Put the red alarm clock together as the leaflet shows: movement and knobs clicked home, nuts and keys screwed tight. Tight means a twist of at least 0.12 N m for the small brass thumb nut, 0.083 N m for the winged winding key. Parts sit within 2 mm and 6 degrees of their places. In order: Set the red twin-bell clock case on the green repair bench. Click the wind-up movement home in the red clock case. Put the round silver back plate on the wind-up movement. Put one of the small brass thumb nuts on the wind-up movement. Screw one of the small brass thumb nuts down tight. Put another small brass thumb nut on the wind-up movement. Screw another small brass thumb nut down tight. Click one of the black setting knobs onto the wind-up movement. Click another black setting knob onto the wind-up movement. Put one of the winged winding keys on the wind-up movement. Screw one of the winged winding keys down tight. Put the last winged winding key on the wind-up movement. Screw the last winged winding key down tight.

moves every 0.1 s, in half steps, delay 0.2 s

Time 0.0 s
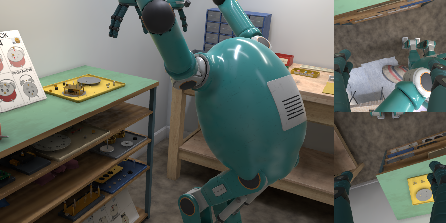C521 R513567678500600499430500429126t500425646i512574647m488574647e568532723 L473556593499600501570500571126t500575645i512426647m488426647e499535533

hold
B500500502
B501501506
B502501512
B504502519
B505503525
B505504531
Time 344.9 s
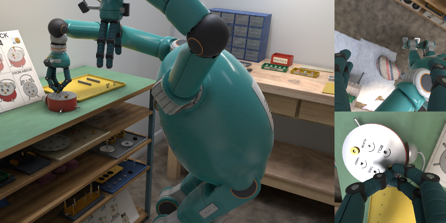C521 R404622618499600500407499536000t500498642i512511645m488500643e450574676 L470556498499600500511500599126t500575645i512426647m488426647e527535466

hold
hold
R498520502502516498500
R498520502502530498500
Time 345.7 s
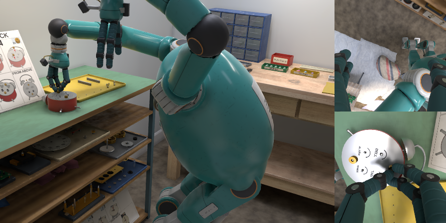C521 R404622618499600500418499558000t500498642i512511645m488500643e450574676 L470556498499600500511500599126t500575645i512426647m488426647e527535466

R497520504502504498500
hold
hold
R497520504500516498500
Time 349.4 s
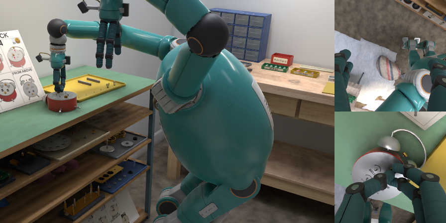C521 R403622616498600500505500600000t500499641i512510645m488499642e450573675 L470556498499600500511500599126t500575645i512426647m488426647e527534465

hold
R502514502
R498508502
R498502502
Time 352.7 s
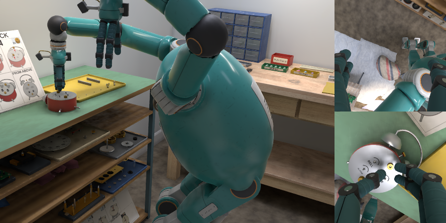C521 R405619618500600501456499590014t500484646i512515647m488514647e450572675 L469556498499600500511500599126t500575645i512426647m488426647e527535466

R505500507500464500500
R502500502500488500500
hold
R500500498
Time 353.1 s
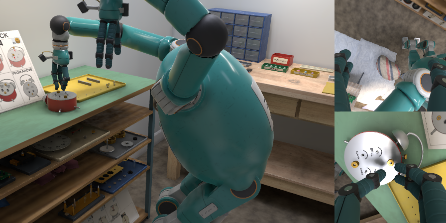C521 R406619619499600500437499578014t500484646i512515647m488514647e451573677 L469556498499600500511500599126t500575645i512426647m488426647e527535466

hold
hold
R495502495498500498500
R489504491
R491510493e497496492
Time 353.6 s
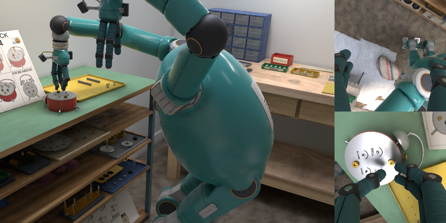C521 R406619619500600500438499578014t500484646i512515647m488514647e451573676 L469556498499600500511500599126t500575645i512426647m488426647e527535466

R496514497e500500500
R500512500
R500512500
hold
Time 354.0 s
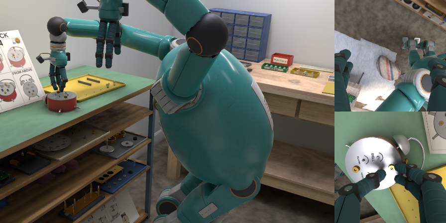C521 R404622618501600500438501578014t500484646i512515647m488514647e450574675 L469557498499600500511500599126t500575645i512426647m488426647e527535466

hold
hold
Rt500505500i500495500m500495500
hold
Rt500506500i500495500m500495500
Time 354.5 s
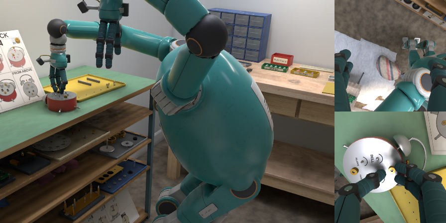C521 R404622618500600500438500578014t500484646i512515647m488514647e450574675 L469556498499600500511500599126t500575645i512426647m488426647e527535466

Rt500506500i500501500m500495500
Rt500503500m500495500
Rt500500499m500495500
Rt500513493i500487495m500491495
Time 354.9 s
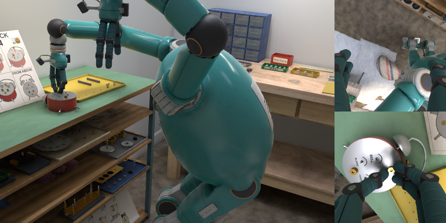C521 R404622618500600500438500578004t500490646i512514647m488508647e450574675 L470556498499600500511500599126t500575645i512426647m488426647e527535466

Rt500525485i500477490m500483490
hold
R500502502t500518490i500483492m500490494
Ri500484492m500490494
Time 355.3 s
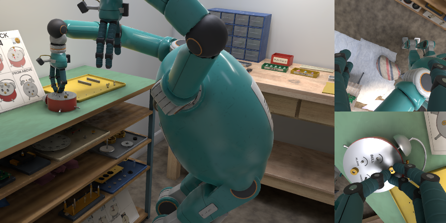C521 R404621618500600500438500578000t500497643i512509646m488501643e450574675 L470556498499600500511500599126t500575645i512426647m488426647e527535466

Rt500517489i500483492m500489494
Rt500518489i500482492
Rt500519488i500482491m500488493
Ri500481491m500487493
R500508502t500520487
R500514502t500521487i500480490m500486493
R500522502t500521486i500479490m500486492
R500530500
R500532500t500522485i500478489m500485491
R498532498
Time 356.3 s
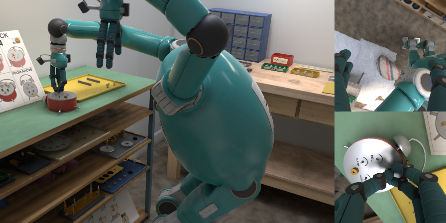C521 R404622617499600499438500578000t500498642i512510646m488501643e450574676 L470556498499600500511500599126t500575645i512426647m488426647e527535466

R498532498501508496500t500523485i500476488m500484491
R498532498501522496500
R498532498501534496500t500524484i500475487m500483490
R498532498501538496500
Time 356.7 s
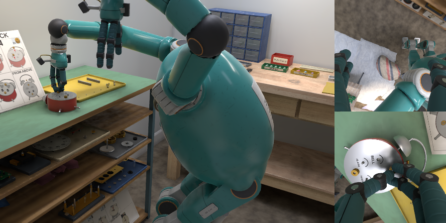C521 R404622617499600499443500582000t500498641i512511646m488500643e450574675 L470556498499600500511500599126t500575645i512426647m488426647e527535466

R498532500501530496500t500524483i500474486m500482489
R498532502503516496500
hold
hold
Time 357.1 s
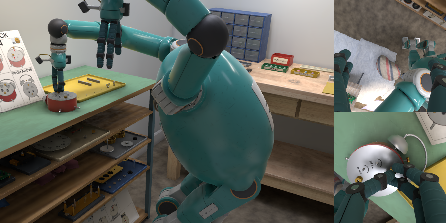C521 R404622616499600500461500592000t500499641i512511646m488500643e450574675 L470556498499600500511500599126t500575645i512426647m488426647e527535466

R500522500501496496500
R500514498501490496500
R500506498
R500500498
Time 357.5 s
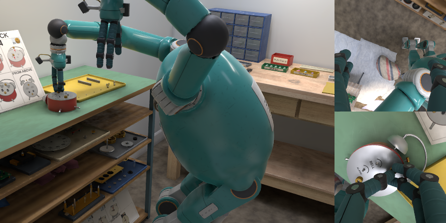C521 R404622616499600500458500591000t500499641i512511646m488500643e450574675 L470556498499600500511500599126t500575645i512426647m488426647e527535466

R500498498
hold
Rt500517489i500485492m500486492
Rt500517488i500484492
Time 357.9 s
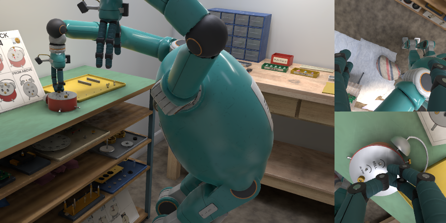C521 R404621616500600500457500590000t500503640i512503643m488499642e449574674 L470556498499600500511500599126t500575645i512426647m488426647e527535466

hold
Rt500510494i500490495m500492496
Rt500494502i500503501m500506502
Rt500483505i500511503m500515504
Rt500483505i500511503m500515504
Rt500484505i500510502m500514504
R500500502
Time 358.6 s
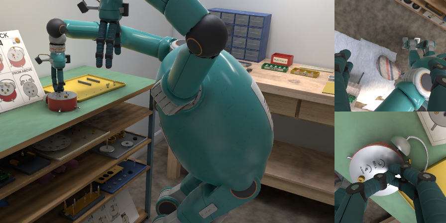C521 R404621616500600500457500590000t500492643i512509645m488508645e449574674 L469556498499600500511500599126t500575645i512426647m488426647e527535466

Rt500497501i500504501
Rm500504501
R500498498i500501500m500501500
R500496498i500499500
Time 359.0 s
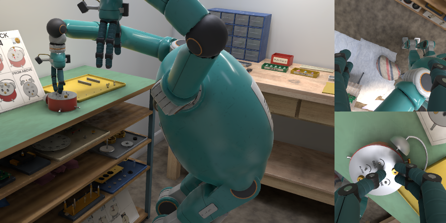C521 R404621616500600500457500590014t500484646i512515647m488515647e449574674 L469556498499600500511500599126t500575645i512426647m488426647e527535466

R500494500i500499500
R500494500m500499500
R500492500
R500492500
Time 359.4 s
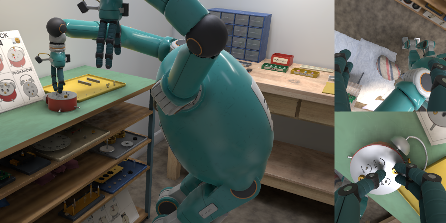C521 R404620616500600500457500590014t500484646i512515647m488515647e450573674 L469556498499600500511500599126t500575645i512426647m488426647e527535466

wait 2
R500500500
hold
R500498502t500499500i500501500m500501500
R497484510500496500500
R493472523500490500500e511478511
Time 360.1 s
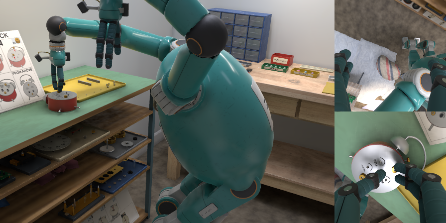C521 R404619616500600500457500590014t500484646i512515647m488515647e450573674 L469556498499600500511500599126t500575645i512426647m488426647e527535466

R483476552500472500500e513486524
R473488581500452500500e519496537
R469500599500434500500
R466502605500422500500
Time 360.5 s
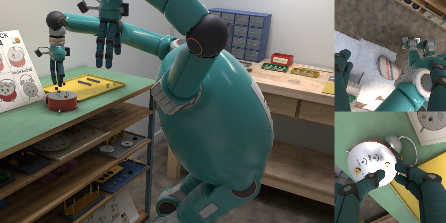C521 R400614627500600500439500579016t500483646i512516647m488516647e452570679 L470556498499600500511500599126t500575645i512426647m488426647e527535466

R466500606500414500500
R466500608500410500500
R466504606500410500500
R467512599500416502500
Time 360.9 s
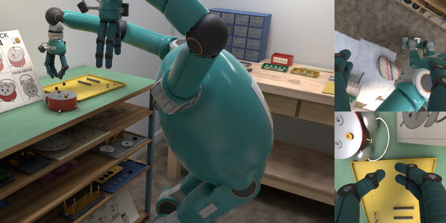C521 R394615647501600500407501538016t500483646i512516647m488516647e456572686 L469556498499600500511500599126t500575645i512426647m488426647e527535466

R476536574502430502500
R484554544502444502500e506518513
R491554519502462500500
R497540506500478500500
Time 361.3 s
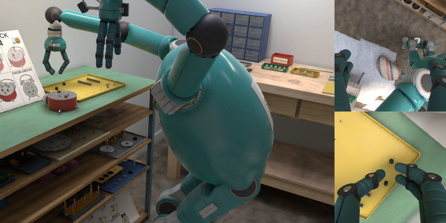C521 R388622666500600500402500478016t500483646i512516647m488516647e458575689 L469556498499600500511500599126t500575645i512426647m488426647e527535466

R500520498500490500500
hold
R500500500
hold
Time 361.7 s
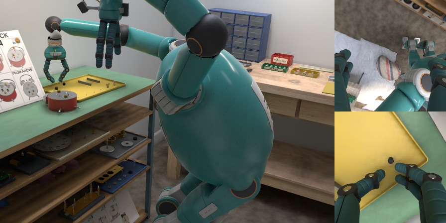C521 R387627667500600500405500468016t500483646i512516647m488516647e458577690 L469556498499600500511500599126t500575645i512426647m488426647e527535466

R500502498
R506506489500498502500
R509512479
R508518485
R503520494
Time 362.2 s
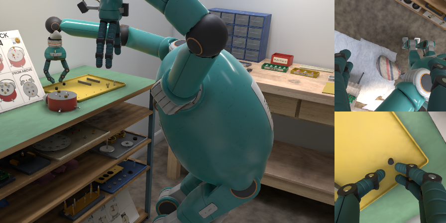C521 R388628666500600500406499467016t500483646i512516647m488516647e458578690 L469556498499600500511500599126t500575645i512426647m488426647e527535466

R500522500
R500520500
R500516500
R500512500
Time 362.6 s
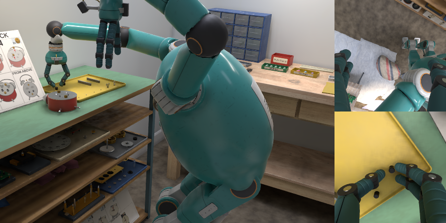C521 R389633664500600500406499467016t500483646i512516647m488516647e459580691 L469556498499600500511500599126t500575645i512426647m488426647e527535466

hold
hold
hold
Rt500505500i500495500m500494500
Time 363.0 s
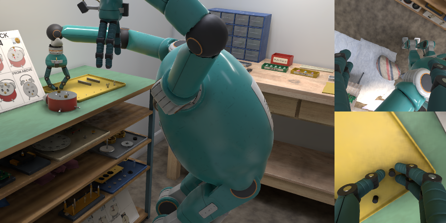C521 R389634664500600500406499467016t500483646i512516647m488516647e459581691 L469556498499600500511500599126t500575645i512426647m488426647e527535466

hold
Rt500505500i500495500m500494500
Rt500505500i500494500m500494500
Rt500505500i500494500m500494500
Rt500505500i500494500m500494500
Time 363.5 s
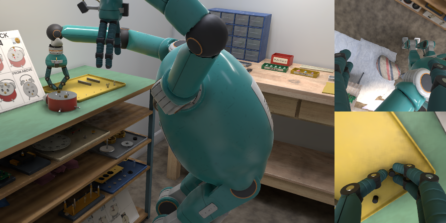C521 R389634664500600500406499467006t500488646i512511647m488510647e459581691 L469556498499600500511500599126t500575645i512426647m488426647e527535466

Rt500503499i500498499m500498499
Rt500505497i500497497m500496497
hold
Rt500507497i500494498m500494498
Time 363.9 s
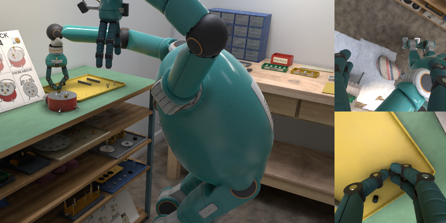C521 R389634664499600500406499467001t500489646i512509648m488507648e459581691 L469556498499600500511500599126t500575645i512426647m488426647e527535466

hold
hold
hold
R500480500502498500500
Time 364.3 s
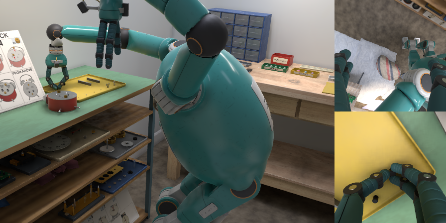C521 R389634664499600500406499467000t500491645i512509647m488505646e459581691 L469556498499600500511500599126t500575645i512426647m488426647e527535466

R500454500502496500500
R501430496500490500500
R506418487500482500500
R514428455500476500500e492464485
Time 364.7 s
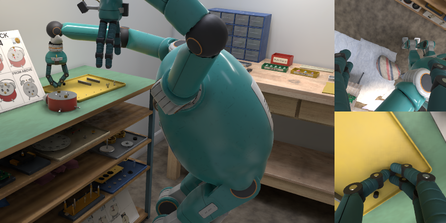C521 R389628664499600500406500465000t500491645i512508647m488505647e458577690 L469556498499600500511500599126t500575645i512426647m488426647e527535466

R522448424500472498500e493472479
R529474405500468498500e485482474
R530492397500468500500
R530500393500468500500
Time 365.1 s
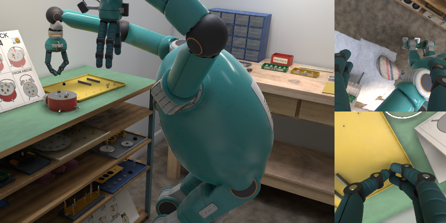C521 R392614653500600500414500448000t500491645i512508647m488505647e456571686 L470556498499600500511500599126t500575645i512426647m488426647e527535466

R530500393500466500500
R532500393500468500500
R532500397500470500500
R526502409500476498500
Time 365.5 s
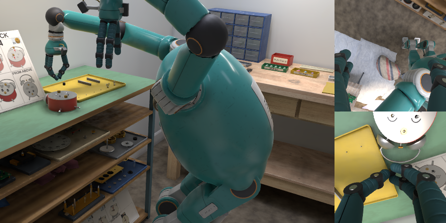C521 R400614627499600500432500427000t500491645i512508647m488505647e452572678 L469556498499600500511500599126t500575645i512426647m488426647e527535466

R522504424500482498500e483496457
R515508447498488500500
R508512469498492500500
R504510486
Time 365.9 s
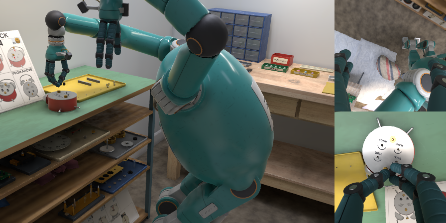C521 R404614611500600501443501418000t500491645i512508647m488505647e448572669 L469556498499600500511500599126t500575645i512426647m488426647e527535466

hold
hold
hold
R509502495
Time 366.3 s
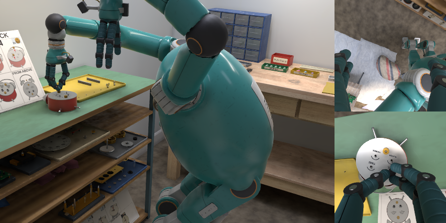C521 R405616608500600500445500417000t500491645i512508647m488505647e447572668 L469556498499600500511500599126t500575645i512426647m488426647e527535466

R516506488
R511510489
R504514497
R500514500
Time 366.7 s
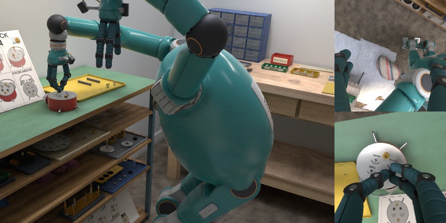C521 R407617606500600500445500417000t500491645i512508647m488505647e447573668 L470556498499600500511500599126t500575645i512426647m488426647e527535466

R498510500
R500508500
R500506500
R500506500
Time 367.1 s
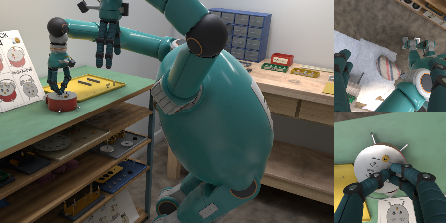C521 R407619606500600500445500417000t500491645i512508647m488505647e447574668 L469556498499600500511500599126t500575645i512426647m488426647e527535466

hold
hold
R500502500
hold
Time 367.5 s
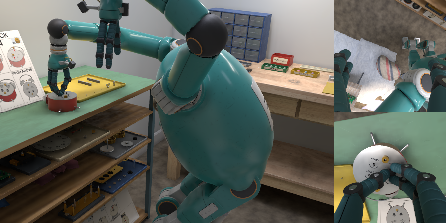C521 R407620606500600500445500417000t500491645i512508647m488505647e447575668 L469556498499600500511500599126t500575645i512426647m488426647e527535466

R500500500
hold
R500502500
R500506500
R500506500
R500504500
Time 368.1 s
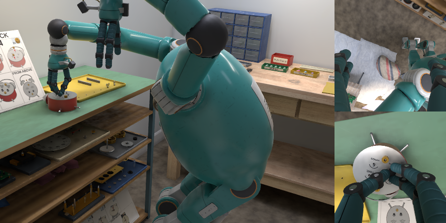C521 R407621606500600500445500417000t500491645i512508647m488505647e447575668 L469556498499600500511500599126t500575645i512426647m488426647e527535466

hold
hold
Ri500502500
Rt500504499
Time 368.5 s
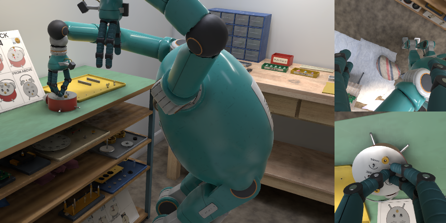C521 R407621606500600500445500417000t500491645i512508647m488504646e447575668 L470556498499600500511500599126t500575645i512426647m488426647e527535466

R500502500
Ri500502500
hold
hold
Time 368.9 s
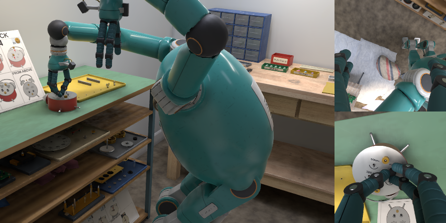C521 R408621607500600500445500417000t500491646i512511647m488504646e447575668 L470556498499600500511500599126t500575645i512426647m488426647e527535466

Ri500502500
hold
hold
Rt500502500m500499500
